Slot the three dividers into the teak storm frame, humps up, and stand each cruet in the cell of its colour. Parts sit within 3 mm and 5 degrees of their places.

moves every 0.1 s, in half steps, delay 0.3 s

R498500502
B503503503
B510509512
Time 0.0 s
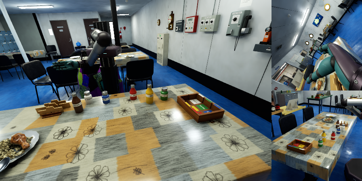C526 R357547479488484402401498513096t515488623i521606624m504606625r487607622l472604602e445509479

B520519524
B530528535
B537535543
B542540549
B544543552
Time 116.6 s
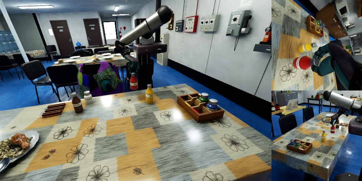C526 R494565468489595472594500465021t515527624i524563625m505563625r490543556l478541551e549475481

R614444429500472500500
R619460424500470500500
R622472422500470500500
R622482422500470500500
R622492422500472498500e547510529
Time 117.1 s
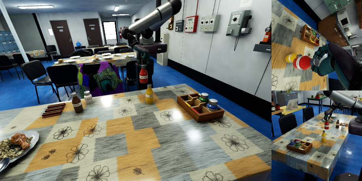C526 R517551452494595471599501484021t515527624i524563625m505563625r490543556l478541551e567466493

R624500421500472498500
R624508421500472498500
R624512421498472500500
R622518422498472500500
R620524422498472500500
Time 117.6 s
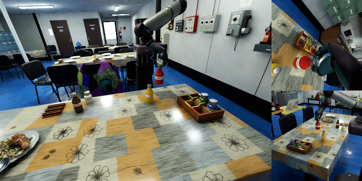C526 R542550436501596471600501504021t515527624i524563625m505563625r490543556l478541551e576467499

R620528422498472500500
R619534424500472500500e505558477
R617540425500474498500
R614548427500474498500
R610554428498476498500
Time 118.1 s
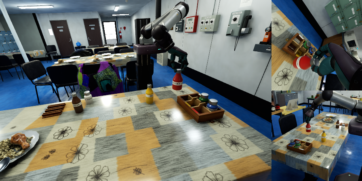C526 R567556420506596472597501523021t515527624i524563625m505563625r490543556l478541551e579475497

R601560434498478498500
R586564443498482498500
R560560460
R536550475
R517532489
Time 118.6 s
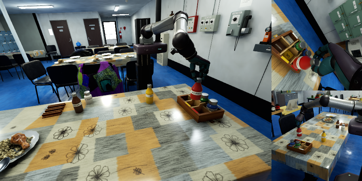C526 R587567408510596474593501537021t515527624i524563625m505563625r490543556l478541551e575490490

R505516497498500500500
hold
hold
hold
hold
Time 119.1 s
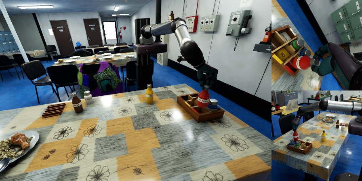C526 R592574404511596473592501539021t515527624i524563625m505563625r490543556l478541551e573496487

hold
hold
R496496501
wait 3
R497514503
R497532503
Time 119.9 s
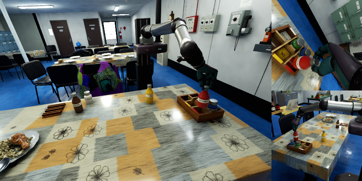C526 R592574404511596473592501539021t515527624i524563625m505563625r490543556l478541551e572496487

R497556503
R498568502
R498570502
R498566502
R497552503
R497536503
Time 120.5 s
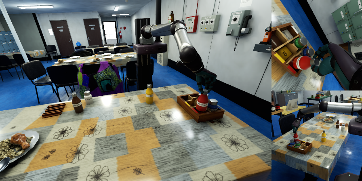C526 R592584404511596473592501539021t515527624i524563625m505563625r490543556l478541551e571503486

R497520503
hold
R498502502
hold
hold
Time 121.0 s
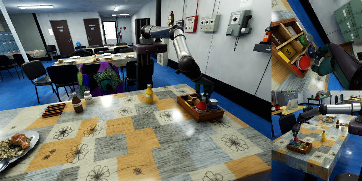C526 R592592404511596473592501539021t515527624i524563625m505563625r490543556l478541551e569507485

Rt501527490i498488496m500486493
Rt500520493i498491497m500489495
Rt500507498i499497499m500496498
R498496502t500499500i500501500m500501500
Rt500497500i501503500m500503500
R498492502t500496500i500505500m500505500
R498480502t500485500i500517500m500517500r500498504l500499502
R497466503t500478500i500526500m500523501l501498505
R489438506i500520500m501521500r500498507l500499504
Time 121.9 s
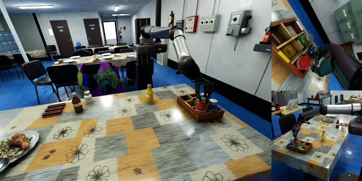C526 R592592404511596473592501539028t515523624i524567625m505566625r490543556l478541551e569507485

R474414508500502500500t500491500r500500504
R442406520498510500500r500500503l500500502
R412414530498520500500r500500502e527424524
R385430540498528500500r500500502e523430524
R370444543500530500500r500500502l500500502
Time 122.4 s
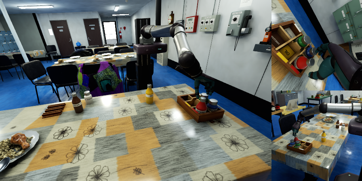C526 R590582405511596473592501539074t515502624i524591625m506591625r490541563l478540556e572498486

R361456545500532502500
R359468547500530502500r500499501
R358476549500530502500r500499501l501500501
R358480549498530500500
R356484548498530500500l501499501e470478487
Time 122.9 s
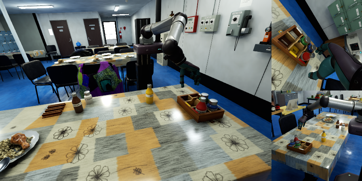C526 R564569413505595470598501519074t515502624i524591625m506592625r490541565l478540559e575485490

R354486548498530500500e463486482
R355490546500530502500
R357492546500530502500
R357494546500530502500
R356496548498530500500
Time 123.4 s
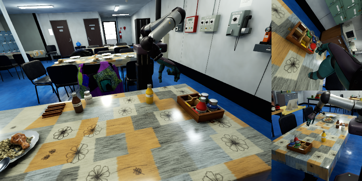C526 R535566422498595468600501498074t515502624i524591625m506592625r490540566l479539560e568480488

R356498548498530500500e431504468
R356500548498530500500e427510468
R356502548500528502500
R356504548500528502500
R356506548498528502500
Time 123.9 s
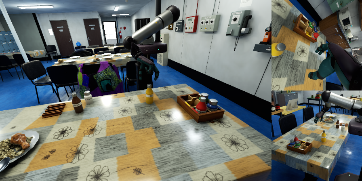C526 R509565430492594468598501479074t515502624i524591625m506592625r490540566l479539560e556480482

R357508546498530502500
R357508546498530500500e398520480
R357510546498528500500e397524483
R357512546498528502500e396528487
R358514549498528502500
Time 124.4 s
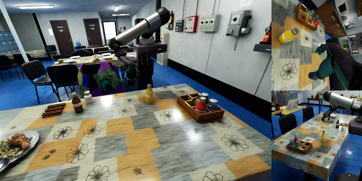C526 R477567440485594470591501459074t515502624i524591625m506592625r490540566l479539560e537482476

R358516549498528502500
R359518547498528502500
R359520547498528502500
R361522547498528502500e390534517
R361524547498528502500e390536523
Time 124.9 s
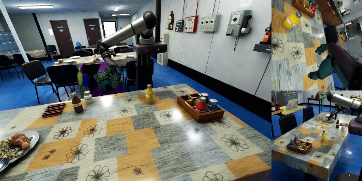C526 R451569448480594472582501443074t515502624i524591625m506592625r490540566l479539560e515487475

R361528547498528502500e391540529
R363532546498528502500e392542536
R365538544498528502500
R376546542498522502500
R391552537500516502500
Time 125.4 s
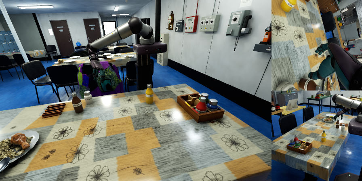C526 R420575457474593476569500427074t515502624i524591625m506592625r490540566l479539560e493494480

R422552528500510500500
R451546518
R477530509
R490516506
hold
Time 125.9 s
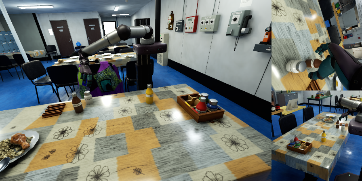C526 R400584463472593478560500420074t515502624i524591625m506592625r490540566l479539560e476503488

hold
hold
hold
hold
R503498503
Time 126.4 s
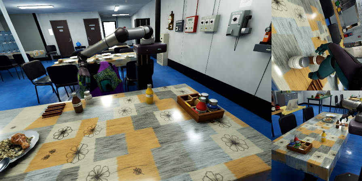C526 R398587464471593479560500420074t515502624i524591625m506592625r490540566l479539560e474505489

R505498503
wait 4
R502514502t500505500i500494500m500495500
R502532502
R502552502498500502500i500495500m500495500
R502562502t500502500m500499500
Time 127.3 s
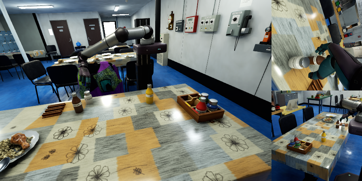C526 R399588464471593478560500420072t515503624i524590625m506591625r490540566l479539560e475505489

R502560500t501509500i500495500m500495500r500500498l500501498
R503550503t500503500i500498500m500498500r500500499l500501500
R502532502t500508500i500496500m500495500r500500498l500500499
Rt500497500i500502500m500501500r500500501l500500501
R502504502
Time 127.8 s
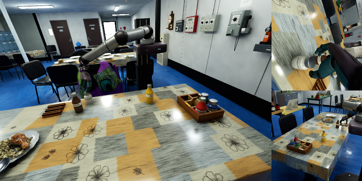C526 R399598464471593478560500420057t515511625i524583625m506584625r490540565l479539559e473511491

Ri500503500l500500501
hold
hold
Rt500505500i500495500m500495500
hold
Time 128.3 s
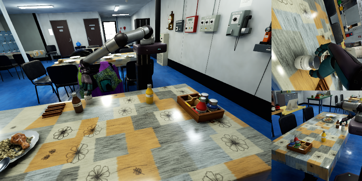C526 R399601464471593478560500420060t515509624i524585625m506584625r490540566l479539560e472512491

Rt500505500i500495500m500495500
Rt500504500i500495500m500495500
Rt500504500i500495500m500495500
Rt500504500i500495500m500495500
Rt500504500i500495500m500495500
Rt500499500i500496500m500495500
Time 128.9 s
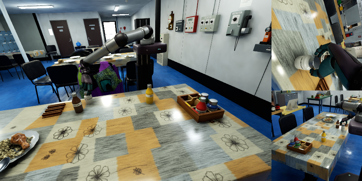C526 R399601464471593478560500420047t515515625i524577625m506577625r490540566l479539560e473512491

Rt500499500i500496500m500495500
Ri500495500m500495500
Rm500501500
Rt500508499i500499500m500498499
Rt501520496i499495498m500493497r500500498l500500498
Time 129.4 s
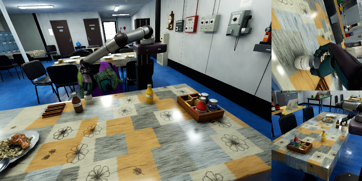C526 R399601464471593478560500420039t515516625i524570625m506570625r490540566l479539560e473512491

Rt502529493i498489497m499488496r500500497l501500497
R502496500t503529492i498487496m499486495r500500497
R502486500t502529492i498485496m499485495r500500497l501501497
R502470500m500485495r500500497
R502444502r500500497l500500498
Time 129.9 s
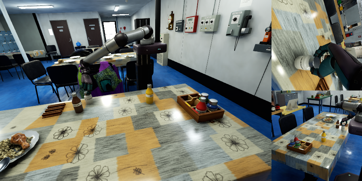C526 R399601464471593478560500420035t515519624i523570625m506570625r490540564l479539557e472512491

R502424502i499485496r500500497l500500498
R502434502
R502458502r500501497l500501498
hold
hold
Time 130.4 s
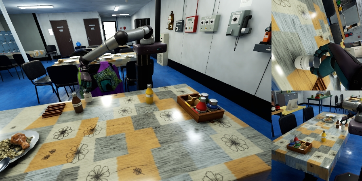C526 R399593464470593477560500420035t516519624i524570625m506569625r490540559l479540554e474506490

Rr499501499l500501498
hold
R502494502
R506480501r500502499e506496491
R514462501
R541440499500492500500
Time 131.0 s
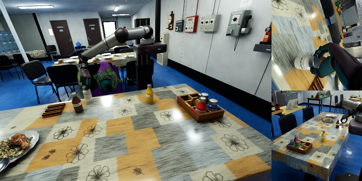C526 R399590464471593478560500420035t516519624i524570625m506569625r490541556l478542551e474505489

R569424495500484500500
R598420493500476500500
R619424491500472498500
R633434490500468498500
R639442490500466498500e602454463
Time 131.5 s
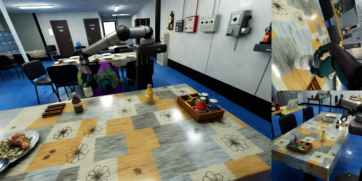C526 R407579463472593476565500424035t516519624i524569625m506569625r490543556l478542551e482498485

R643450491500466500500e608462466
R646454489500466500500e613466472
R648458490500466498500e613460480
R648462490500466498500e606438493
R650466490500466498500e606434501
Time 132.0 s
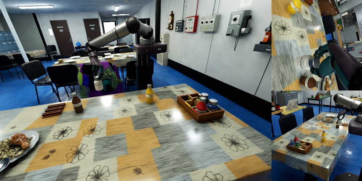C526 R434568460478593470580500440035t516519624i524569625m506569625r490543556l478542551e503488477

R650470490500466498500
R652474490502466498500
R650476490502466498500
R650478488500466500500
R650478490500466500500e619474526
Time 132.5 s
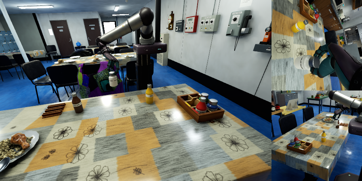C526 R464561458485593466592500460035t516519624i524569625m506569625r490543556l478542551e524477477

R650482488500466498500
R648484490500466498500
R648486488500466498500
R648488488500468500500
R648490488500468500500e602482555
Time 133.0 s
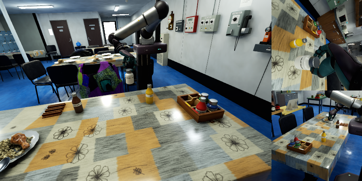C526 R491558455493593464598500480035t516519624i524569625m506569625r490543556l478542551e548471482

R648492490500468500500t500529492e598486558
R648494490500468498500e591488561
R648496490500468498500e582488563
R648500488500468498500e576492562
R648502488498468500500
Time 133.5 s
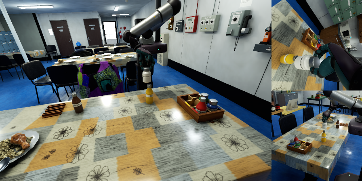C526 R521556452501593463600500502035t515519624i524569625m506569625r490543556l478542551e568467493

R646506487498468500500
R646510487500468500500
R646512487500468500500e551512548
R646518487500468498500t503529492e548520541
R644524487498468498500
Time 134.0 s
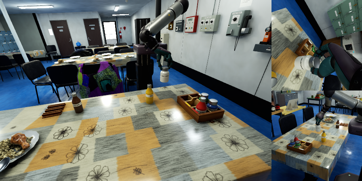C526 R555557449510593465596500527035t514519624i524569625m506569625r490543556l478542551e582466506

R642532488498470498500
R638542489498470500500
R632552488500472500500
R615568491500478500500e528556504
R594576492e523564497
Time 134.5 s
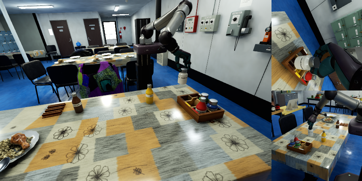C526 R581562447517593467589500545035t515519624i524569625m506569625r490543556l478542551e591470512

R562574497
R535560500498498498500
R514538501
hold
hold
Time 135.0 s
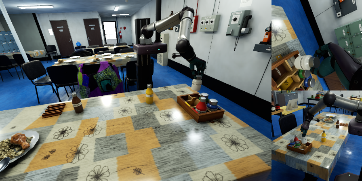C526 R602577445520593470583500555035t515519624i524569625m506569625r490543556l478542551e595481512

hold
hold
hold
hold
R496498501
R493498503
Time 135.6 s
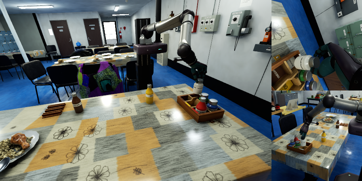C526 R603580445521593469583500555035t515519624i524569625m506569625r490543556l478542551e595483512

hold
hold
R496496501
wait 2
R498514502
R500534502
R500556502
R498570500
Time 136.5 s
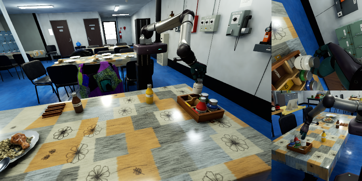C526 R602580445521593469583500555035t515519624i524569625m506569625r490543556l478542551e595483511

R498572502
R498566502
R497552503
R498538502e500536492
hold
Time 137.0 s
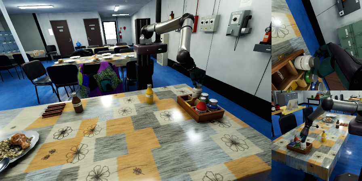C526 R603593445521593470583500555035t515519624i524569625m506569625r490543556l478542551e594491508

hold
hold
hold
Rt502522495i498489497m500489496
Rt501508499i499496499m500496499
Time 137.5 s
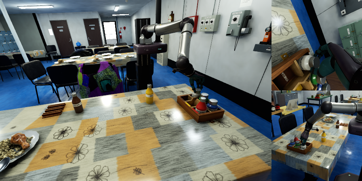C526 R603598445521593469583500555035t515519624i524569625m506569625r490543556l478542551e594495507

R498496502t500499500i500501500m500501500
R498492502t500497500i500503500m500503500
R498480502t500496500i500505500m500505500
R498464502t500489500i500514500m500515500r500498504l500498504
R489438504500502500500t500492500i500512500m500512500r500499504l500499503
R474414505500506500500t500496500i500507500r500498507l501498505
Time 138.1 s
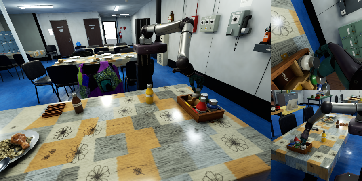C526 R603598445521593469583500555042t515516624i524573625m506572625r490543556l478542551e594495507

R443402508502514500500
R411406513502522500500t500501500r500500503l500500502
R384418515504528501500r500500502l500500502e481438502
R369432518504532501500r500500502l500499502e475448492
R361446518504534501500l501499503e471460483
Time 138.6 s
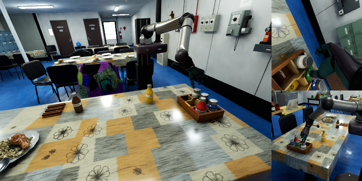C526 R598584445519593469586500552060t515509625i524584625m506584625r490540563l479539556e594483510

R356454520504534501500r500500502e466466476
R353464519504534501500e460476467
R353470519504534501500e457480462
R350478520503534503500e451488454
R350482520503534503500e444494449
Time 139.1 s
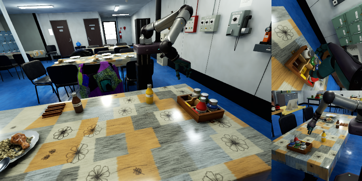C526 R568571449511594467596499529060t515509624i524584625m506584625r490541566l479539559e588474507

R348490520503534503500e437504443
R350498520504534501500e432512438
R361512518502530500500e428522437
R375522518502526500500e429530439
R407532514502518500500
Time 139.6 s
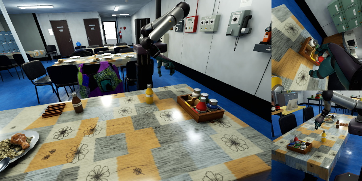C526 R541568452503595468600500508060t515509624i524584625m506584625r490541566l479539560e577473496

R436536511
R468526505
R485514503
hold
hold
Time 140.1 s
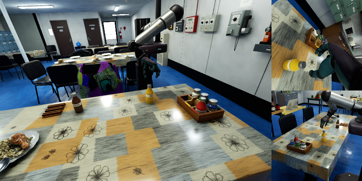C526 R521573454498595469600500494060t515509624i524584625m506584625r490541566l479539560e566479487

hold
hold
R500500502
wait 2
R500516502t500505500i500495500m500495500
R500534502
R500554502t500505500i500495500m500495500
R500564502t500501500i500499500m500499500
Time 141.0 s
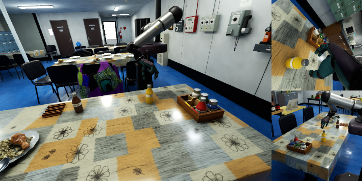C526 R520575454498595469600500494058t515510625i524583625m506583625r490541566l479539560e565480486

R500562502t500506499i499496500m500496499r500500499l500501499
R500552502t500502500i500499500m500499500r500499500l500501500
R500534502t500505500i500497500m500496500r500500499
Rt500499500i500501500m500501500r500500501l500500501
Rm500501500
